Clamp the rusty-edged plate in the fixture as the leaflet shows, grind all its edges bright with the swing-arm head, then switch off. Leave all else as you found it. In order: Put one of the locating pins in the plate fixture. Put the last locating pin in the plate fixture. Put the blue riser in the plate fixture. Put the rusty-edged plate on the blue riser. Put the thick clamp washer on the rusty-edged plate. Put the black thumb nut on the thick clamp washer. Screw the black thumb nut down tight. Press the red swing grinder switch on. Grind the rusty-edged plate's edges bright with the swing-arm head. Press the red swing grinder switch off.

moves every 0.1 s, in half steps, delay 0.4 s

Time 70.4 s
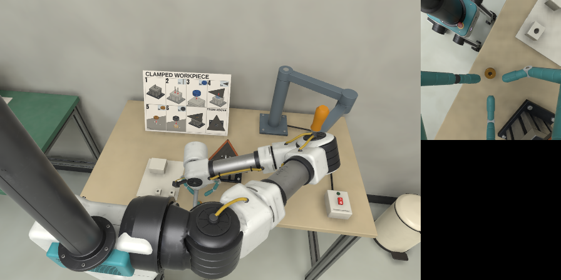C548 R486745384500600500513500599042t500473668i524514668m477513668e568640361

hold
R498506499
R496518498
R497532496
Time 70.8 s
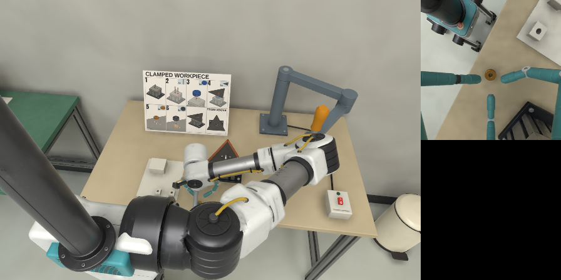C548 R485746384500600500513500599039t500474668i523513667m478513668e567641361

R496542495e493520501
R496544495
R495540497
R496532498
R498522499
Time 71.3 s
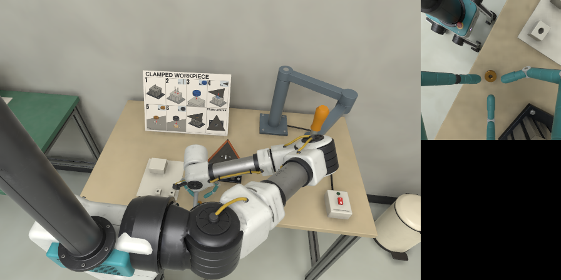C548 R485748384500600500513500599039t500474668i523513667m478513668e567642361

R498512499
hold
hold
Rt500502500i498499500m502499500
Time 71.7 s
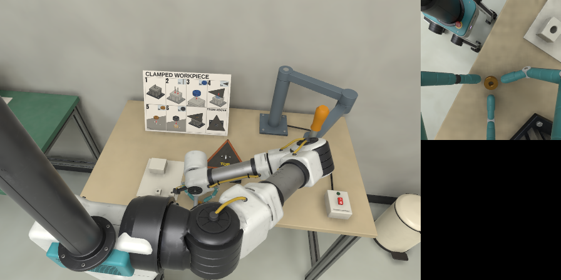C548 R485755384500600500513500599039t500474668i523513667m478513668e565646362

Rt500505500i496497500m504497500
Rm504497500
Rt500505500i496497500m504497500
Rt500504501i496498500m505498500
Rt500504501i496498500m505498500
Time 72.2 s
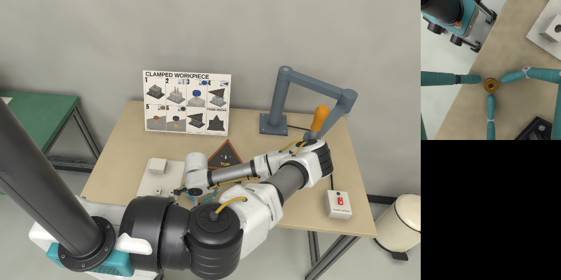C548 R485757384500600500513500599039t500474667i522513667m478513668e565647361

Rt500504501i496498500m505498500
Rt500501500i499499499m501499499
Rt500502498i496498497m504497497
hold
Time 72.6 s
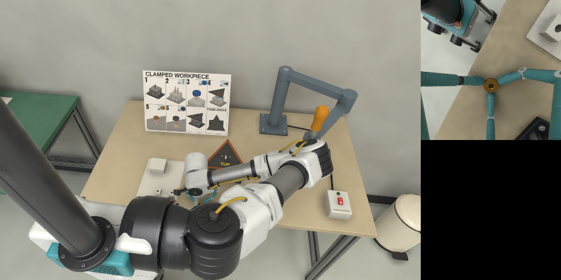C548 R485757384500600500513500599026t500481667i517510667m483509668e565647361

R498498499i496498498
R498488499m503498498
R498474499
R502454505
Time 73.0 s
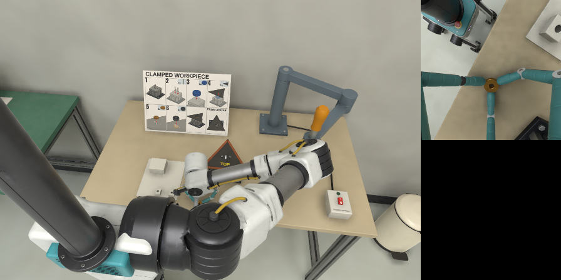C548 R485757384500600500513500599023t500483667i516509667m485509668e565647361

R507438513
R520426531e522444493
R533422549
R546416568
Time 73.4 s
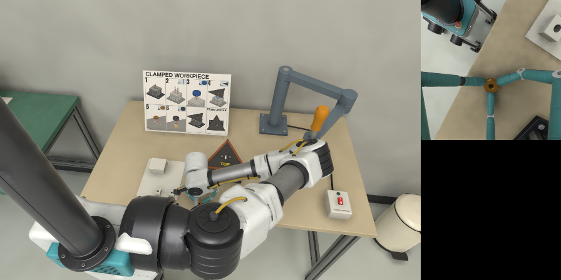C548 R485756384500600500513500599022t500483666i516509667m485508667e565646361

R554416579
R559416587
R562420590499498497500
R561428592499474497500e510446494
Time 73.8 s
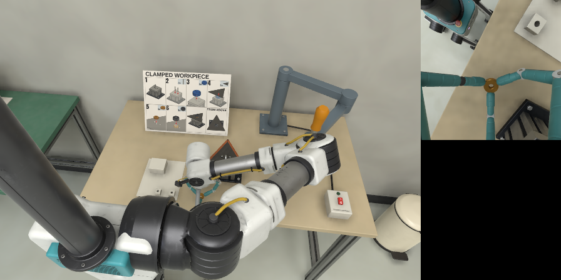C548 R488745388500600500513500599022t500483666i516509667m485508667e568639361

R562438590499446497500e506450496
R557456586500422500500e503458499
R554472579500412500500
R545488566501408498500
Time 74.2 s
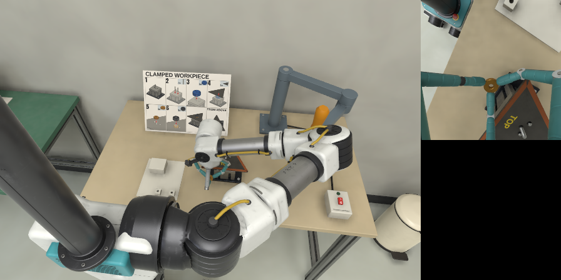C548 R498732402500600500513500599022t500483666i516509667m485508667e572629358

R537498555501406498500
R524506537501406498500
R512512520501410498500e495502506
R504512506501434498500e497498505
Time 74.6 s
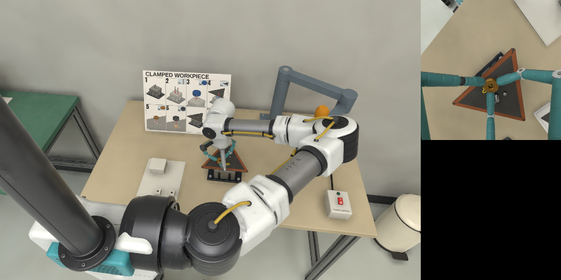C548 R508724416500600500478500597022t500483666i516509667m485508667e572622358

R500506500501462498500
hold
R498498499500496500500
R498498499
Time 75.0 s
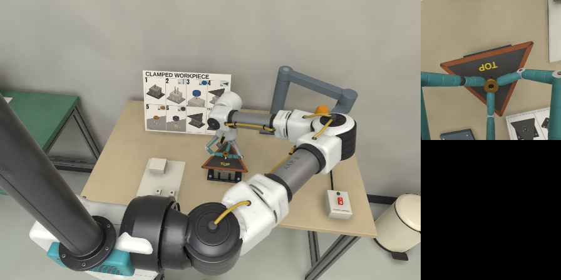C548 R513725424500600500437500577022t500483666i516509667m485508667e571621360

hold
hold
R497498496
R497500496i497498499m504499498
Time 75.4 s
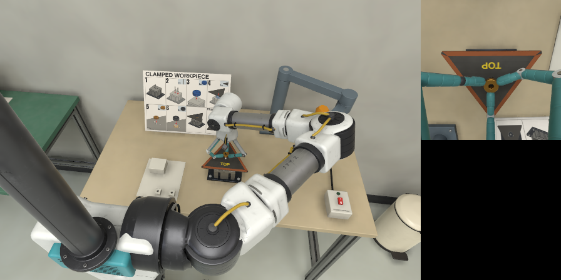C548 R513726424501600500421500561022t500483666i516509667m485508667e571621360

R497504496
R496508498
R498512499
R498516499
R499518497
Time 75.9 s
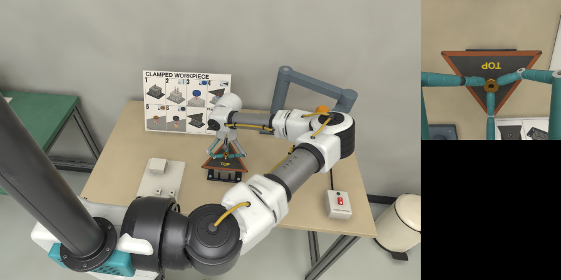C548 R513727424500600500421500561022t500483666i516509667m485509667e571621360

R497520496
R497518496
R496514498
hold
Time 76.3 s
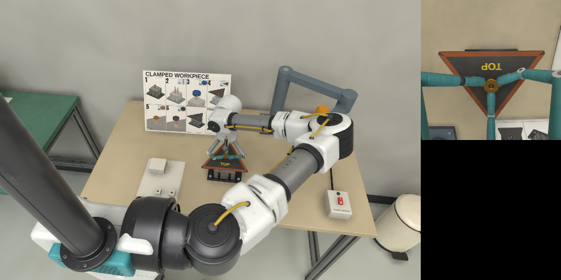C548 R513729424500600500421500561022t500483666i516509667m486509667e570622361

hold
hold
R497498496
Rm503498499
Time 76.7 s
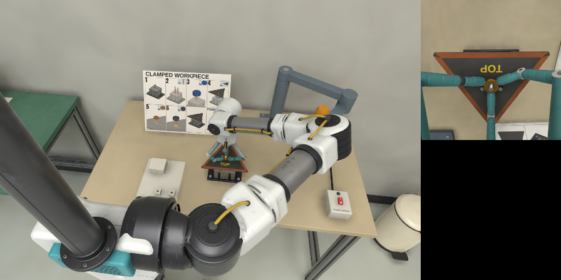C548 R513732424500600500421500561022t500483666i516509667m485509667e570624361

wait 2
Rm502499499
R499494497t500501500i499500500m501500500
Rt500499500i501500500m500501500
R496490498t500498500i502501500m499501500
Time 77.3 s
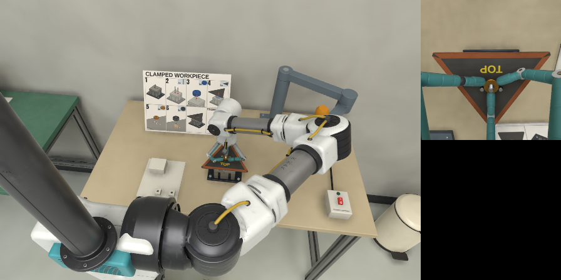C548 R513732424500600500421500561022t500483666i516509667m485509667e570624361

R489476495t500497500i502501500
R478462491t500497500i502501500m498501500
R447466477t500494500i505503500m495503500
R413482464t500491501i508505500m491505500e480490521
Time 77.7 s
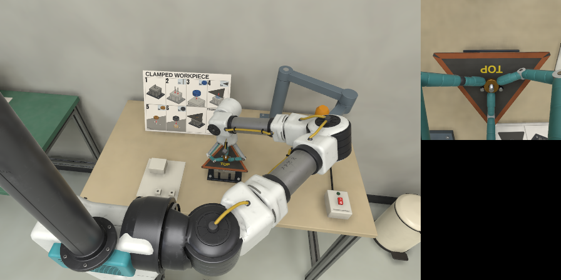C548 R513732424500600500421500561023t500483667i516509667m484510668e570624361

R387500453500498500500
R376512448
R373518446t500498500
R374520444t500499500e443522549
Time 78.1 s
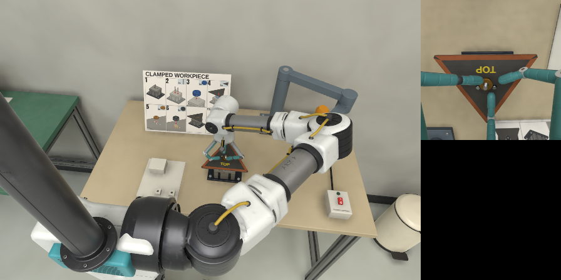C548 R509728422500600500421500561033t500477667i520511667m481512668e570622361

R373518446e441522549
R374520444e434526549
R373520446e427526550
R373520446
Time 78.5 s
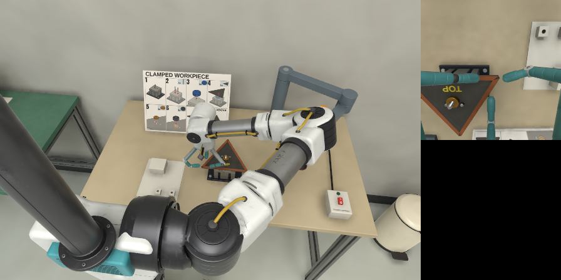C548 R489730414501600500420500561046t500470667i526515667m475515668e563624368

R373520446
R374520444
R375520445
R374520447e401538535
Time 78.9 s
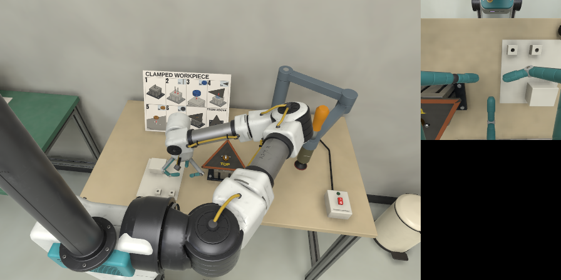C548 R469733406501600500420500561047t500470667i526515667m475515668e551628377

R374520447e399534531
R376520448e394530527
R390520452
R408520460
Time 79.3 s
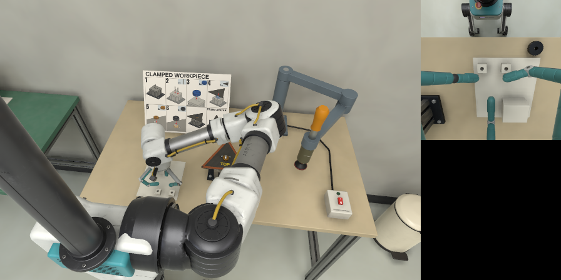C548 R449737397501600500420500560047t500470667i526515667m475515668e536633385

R438526472
R464528483501500503500
R484522492
hold
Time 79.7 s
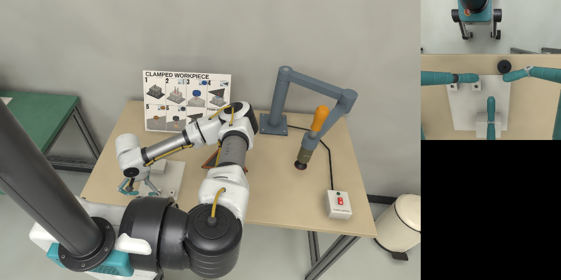C548 R431740390501600500420500560047t500470667i526515667m475515668e518639390

hold
R499500497
hold
hold
